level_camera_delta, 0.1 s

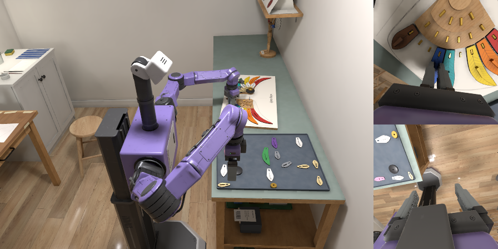R 111 741 742, 0 100 0, -9 0 -100, 94. L 218 1010 1560, 0 100 0, 47 0 -88, 13. Base. Camera 1893, -4 59 81, 100 6 0

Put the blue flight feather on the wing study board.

R500500500 L500500500499500500503 B500500500
